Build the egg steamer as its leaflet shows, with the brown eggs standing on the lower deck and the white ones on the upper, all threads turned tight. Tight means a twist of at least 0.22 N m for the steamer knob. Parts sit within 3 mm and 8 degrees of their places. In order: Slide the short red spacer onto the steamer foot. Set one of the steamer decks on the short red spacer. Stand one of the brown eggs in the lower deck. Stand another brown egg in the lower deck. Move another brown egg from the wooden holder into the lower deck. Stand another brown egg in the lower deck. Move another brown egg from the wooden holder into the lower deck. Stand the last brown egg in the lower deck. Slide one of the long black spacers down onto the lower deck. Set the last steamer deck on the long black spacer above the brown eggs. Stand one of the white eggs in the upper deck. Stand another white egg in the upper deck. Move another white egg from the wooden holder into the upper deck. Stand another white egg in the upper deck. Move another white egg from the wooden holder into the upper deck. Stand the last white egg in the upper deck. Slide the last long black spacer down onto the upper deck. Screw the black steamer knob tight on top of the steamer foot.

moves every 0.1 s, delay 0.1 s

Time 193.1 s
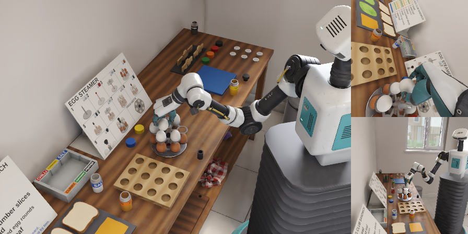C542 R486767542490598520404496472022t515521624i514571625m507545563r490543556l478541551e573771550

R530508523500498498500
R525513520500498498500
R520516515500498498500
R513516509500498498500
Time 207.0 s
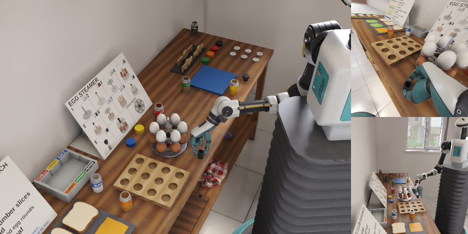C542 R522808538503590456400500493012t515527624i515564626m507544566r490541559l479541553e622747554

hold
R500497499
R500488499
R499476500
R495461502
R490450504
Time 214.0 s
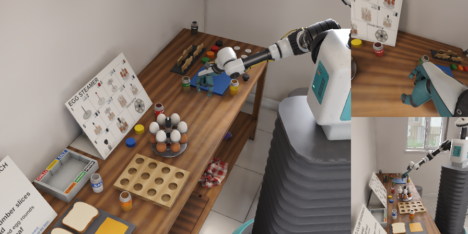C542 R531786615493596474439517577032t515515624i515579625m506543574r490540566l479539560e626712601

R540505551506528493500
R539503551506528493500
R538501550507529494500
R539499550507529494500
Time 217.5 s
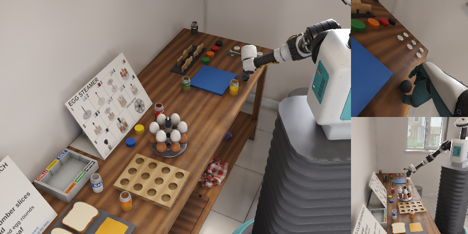C542 R589808677500600499534501594032t515515624i515580625m506543574r490540566l479539560e625718597

hold
hold
hold
Rt500506500i500495500
hold
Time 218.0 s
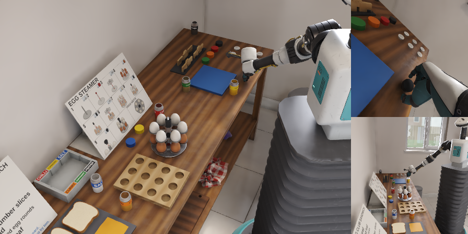C542 R589810677500600500534500594032t515515624i515579625m506543574r490540566l479539560e623720596

hold
Rt500504500i500496500
Rt500503500i500496500
Rt500503500i500496500
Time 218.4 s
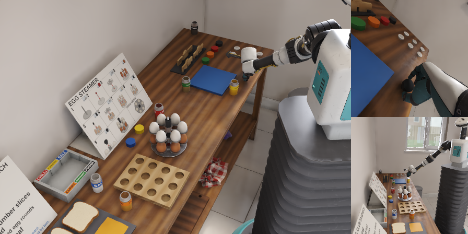C542 R589810677500600500534500594023t515520624i515574625m506543574r490540566l479539560e624720596

Rt500504500i500496500
Rt500502500i500499500
Rt500507499i500494499m500500498r500500499l500501498
Rt501512497i501488497m500500497r500500497l501500497
Rt501513497i502487497m500500497l501501497
Rt501514497i502485497m500500497r500500497l501501497
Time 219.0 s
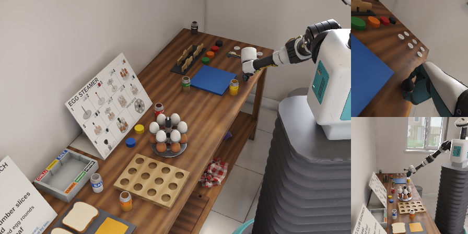C542 R589810677500600500534500594018t515524624i515571625m506543572r490540564l479539558e624720596

Rm500500497r500500497
Ri501486497m500500497l500500498
Rm500500497r500500497l500500498
R500496499
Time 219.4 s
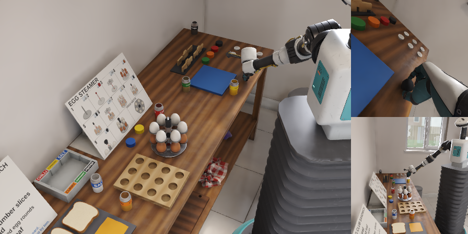C542 R589810677500600500534500594018t515524624i515570625m506543568r490540561l479540555e624720596

R500486499m500500497r500501497l500501498
R497476498
R489470495m500500497l500501498
R478469490m500501498r499501498
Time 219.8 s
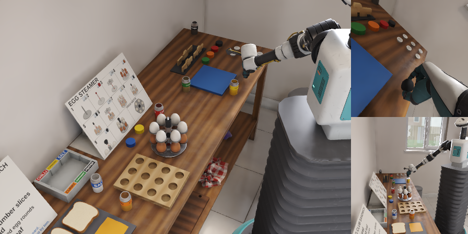C542 R588804677500600500534500594018t515524624i515570625m506544565r491541558l479541553e627715599

R464470482500498500500
R453474475499495499500
R451477466499488499500m500501499r500502499
R453479458500481500500
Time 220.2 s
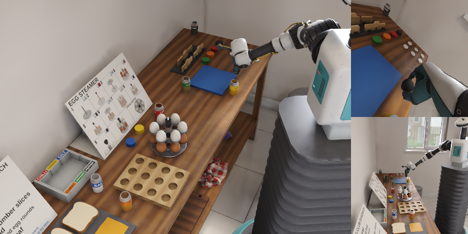C542 R571792668500600500528500596019t515524624i515570625m506544563r490542556l478541551e627706605

R459482452500477500500
R461483450499475500500
R462484449499474500500
R461484448500473500500
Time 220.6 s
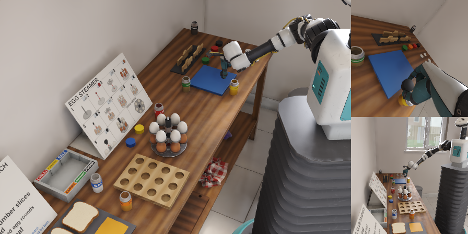C542 R553785647501600500494500600019t515524624i515570625m506545562r490543556l478541551e627701607

R461485448500473500500
R461485449499473500500
R461485449499473501500
R462485448500474501500
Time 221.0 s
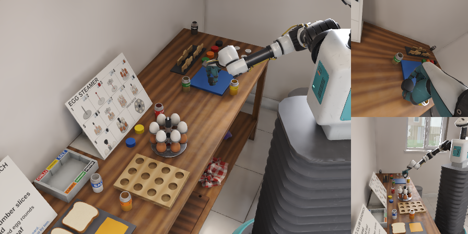C542 R537779625501600500454500589019t515524624i515570625m506545562r490543556l478541551e627708603

R462485448500474500500
R461485448500473500500
R461485449500473500500
R462485448499474500500
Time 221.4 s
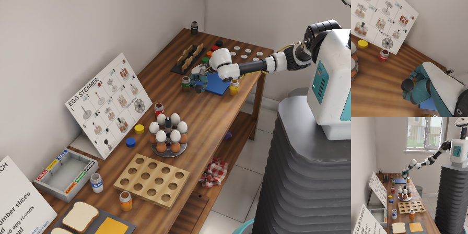C542 R520772603500600501423500564019t515524624i515570625m506545562r490543556l478541551e621725591

R462485448499474500500
R462484449500474500500
R464485452500475500500
R467487455500477501500
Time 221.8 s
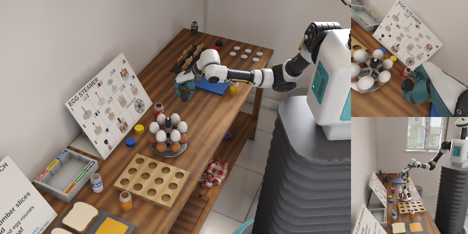C542 R503766580500600500405500530019t515524624i515570625m506545562r490543556l478541551e606738574

R472489461500481501500
R478491468500484500500
R483493476500488500500
R487495482500491500500
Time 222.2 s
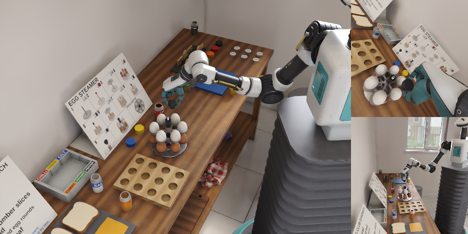C542 R492762565500600500400500503019t515524624i515570625m506545562r490543556l478541551e592741559

R492498487500494500500
R495499491500496501500
R497500494500497501500
hold
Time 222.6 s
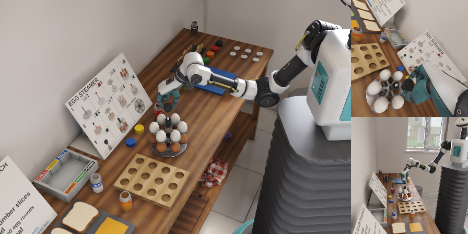C542 R488762560500600500400500494019t515524624i515570625m506545562r490543556l478541551e587740554

hold
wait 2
R501499499
R502500499
hold
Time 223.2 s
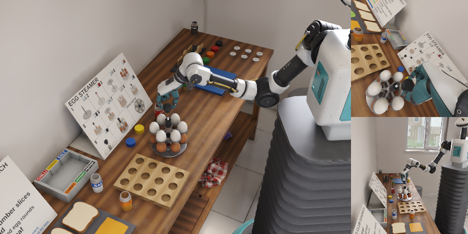C542 R488763560500600500400500493019t515524624i515570625m506545562r490543556l478541551e586740554

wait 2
R501499498
R501500497
R501501495
R501502494
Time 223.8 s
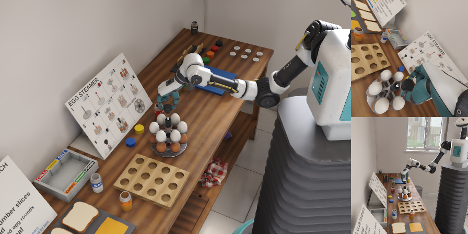C542 R488763559500600500400500493019t515524624i515570625m506545562r490543556l478541551e587741553

R502502494
R502502495
R501502496
R501503495
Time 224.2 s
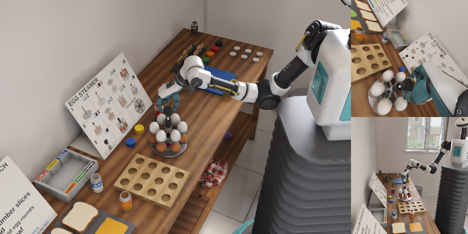C542 R488765557500600500400500493019t515524624i515570625m506545562r490543556l478541551e587742551

R501503495
R501503497
R501503498
R501504498
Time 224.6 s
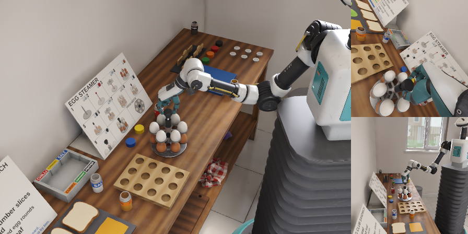C542 R488767556500600500400500493019t515524624i515570625m506545562r490543556l478541551e588742550

R501505499
R501498499
hold
hold
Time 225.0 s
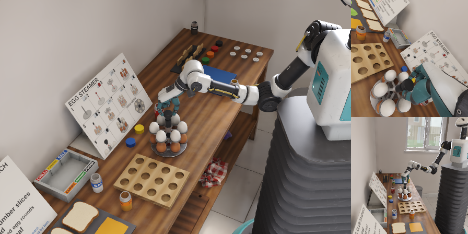C542 R488768556500600500400500493019t515524624i515571625m506545562r490543556l478541551e588742549

hold
hold
hold
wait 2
R502499499
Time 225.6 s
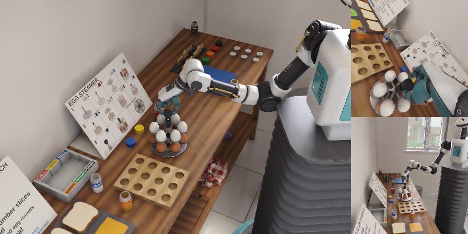C542 R488767556500600500400500493019t515524624i515571625m506545562r490543556l478541551e588742549

R502500499
R501501499
R501501499
R501500499
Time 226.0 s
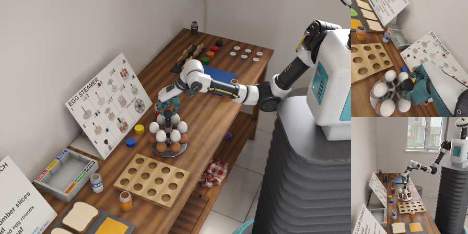C542 R488768556500600500400500493019t515524624i515571625m506545562r490543556l478541551e588742549

R501500499
R501500499
R501500499
R501500499
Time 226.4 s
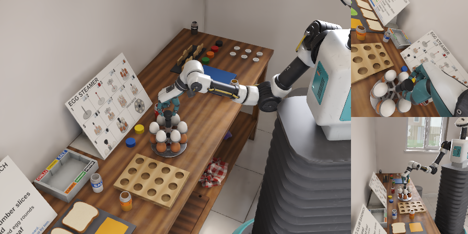C542 R488769556500600500400500493019t515524624i515571625m506545562r490543556l478541551e588742549

R502500499
R502500499
R501500499t500513497
hold
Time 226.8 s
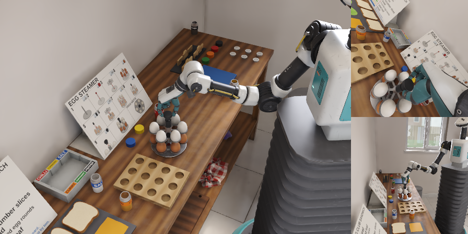C542 R488769556500600500400500493019t515524624i515571625m506545562r490543556l478541551e588743549

R502501499
hold
R501499500
R502498499
hold
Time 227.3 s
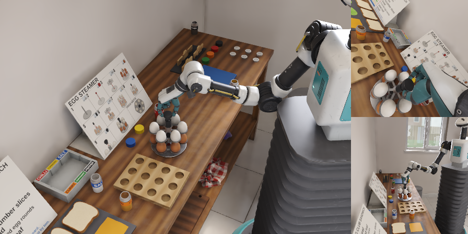C542 R488769556499600500400499493019t515524624i515571625m506545562r490543556l478541551e588743549

R502500498
hold
R501500499
R501501499
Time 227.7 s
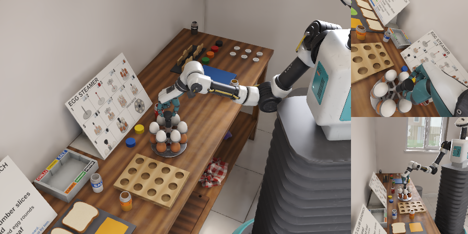C542 R488770556499600500400499494019t514525624i515571625m506545562r490543556l478541551e589743549

R502500498
R501499498
hold
R500498499
R500497499
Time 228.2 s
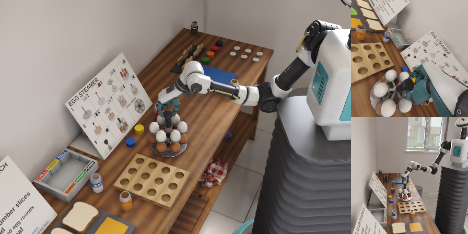C542 R488769555500600500400500494019t514524624i515571625m506545562r490543556l478541551e588743549

hold
R500496500
R500496501
R500497500
R500498500
R501500500
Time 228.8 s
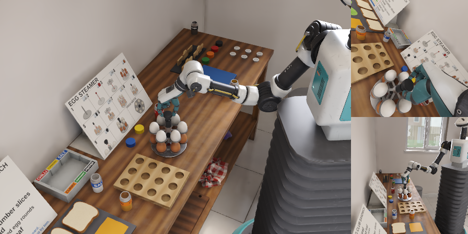C542 R488769556500600500400500493019t515524624i515571625m506545562r490543556l478541551e588742549

R501501500
R501502499
hold
R501502499
R501502500
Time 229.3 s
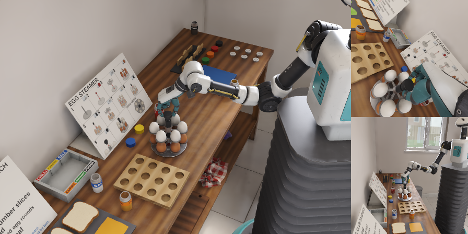C542 R488770556499600500400499494019t515524624i515570625m506545562r490543556l478541551e588742549

R502501500
R502500500
R502500499
R502501499
hold
R502502499
hold
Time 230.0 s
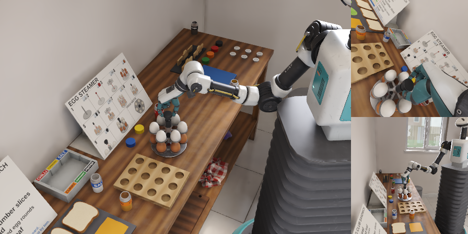C542 R488770556499600500400499494019t515524624i515571625m506545562r490543556l478541551e588743549

R503500499
R503499499
R502500499
R501501498
hold
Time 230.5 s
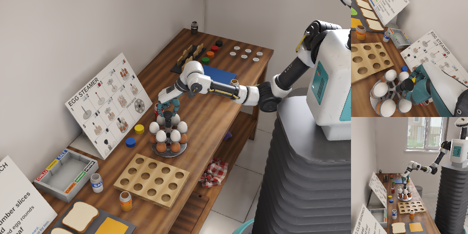C542 R488770556499600500400499494019t515524624i515571625m506545562r490543556l478541551e589743549

hold
R502501499
R503500498
R503499497
R502499497
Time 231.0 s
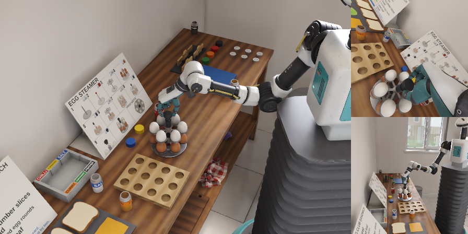C542 R488770556499600500400499494019t514525624i515571625m506545562r490543556l478541551e589743549

R502498497
hold
R501499498
R501500498
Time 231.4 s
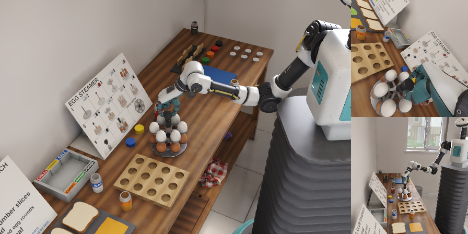C542 R488769555500600500400500494019t514525624i515572625m506545562r490543556l478541551e589743549

hold
R501501498
R501501497
hold
R500499497
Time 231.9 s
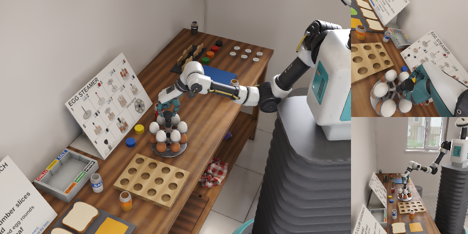C542 R488770555499600500400499494019t514525624i514571625m506545562r490543556l478541551e588743548

R500499498
hold
R500500498t503513497i503485496
R500501499
hold
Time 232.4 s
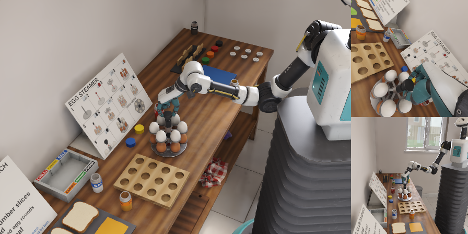C542 R488770555500600500400500494019t514524624i515570625m506545562r490543556l478541551e588743548

R500500497
R500499498
R500499499
R500500499
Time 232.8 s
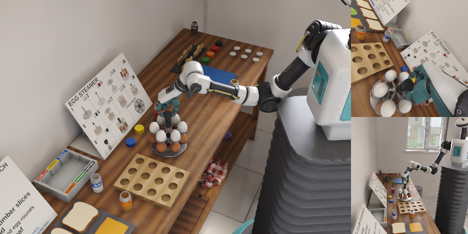C542 R488770556500600500400500494019t514523624i516570625m506545562r490543556l478541551e588742549

hold
R501501499i501487497
hold
R499499499
R500499499
R501499499
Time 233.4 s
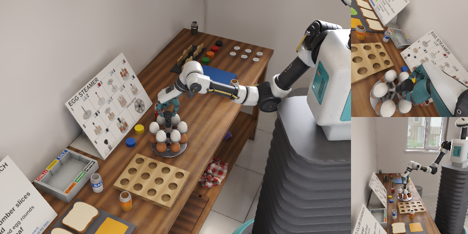C542 R488770556500600500400500493020t514523624i515569625m506545562r490543556l478541551e588742549

R501500500
hold
R501501499
R501501500
R501499501
hold
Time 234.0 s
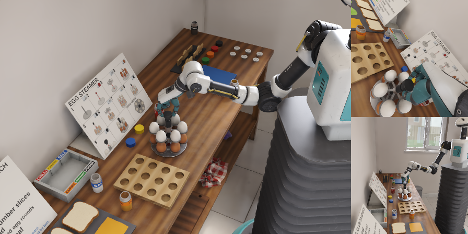C542 R488770556500600500400500493019t514523624i515570625m506545562r490543556l478541551e588742549

R500500500
hold
hold
hold
hold
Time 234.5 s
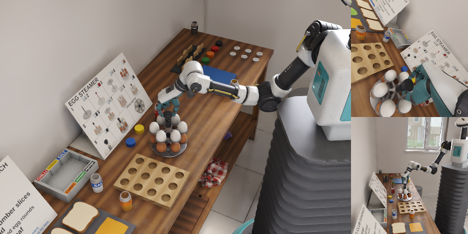C542 R488770556500600500400500493019t515523624i515570625m506545562r490543556l478541551e588742549

R501498501
hold
R501500500
hold
R501500500
R501501500
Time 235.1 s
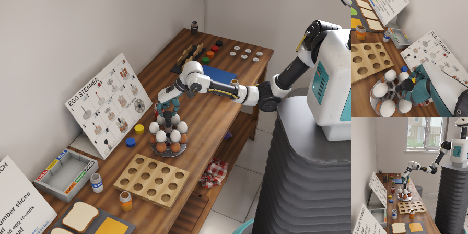C542 R488770556500600500400500493019t515523624i515570625m506545562r490543556l478541551e588742549

R502500501
R502499501
R502499500
R501500499
hold
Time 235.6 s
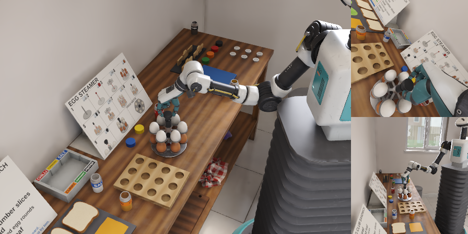C542 R488770556500600500400500493019t515524624i515570625m506545562r490543556l478541551e588742549

hold
R502500500
R503499501
R502499499
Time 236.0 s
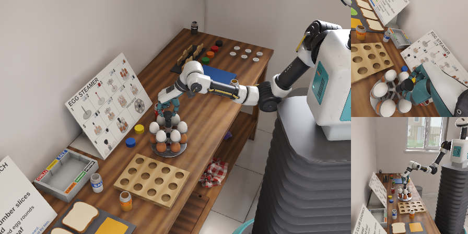C542 R488770556499600500400499493019t515524624i515571625m506545562r490543556l478541551e588742549

hold
R501500499
hold
R501501499
R502500499
R503499499
